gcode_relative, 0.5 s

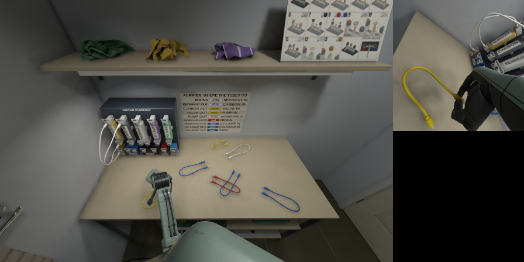R 442 -320 78, -9 -23 -97, 98 -17 -5, 0, tips 22 43 128, 24 69 130, 8 54 76, -13 52 67. Base. Head -63 43. Camera 67 -74 885, 33 -66 -68, -89 -45 0

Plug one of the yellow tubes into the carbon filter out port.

G91 G1 X55.5 Y-35.1 Z-55.5 A-1.1 B-1.7 C31.1 S0.0
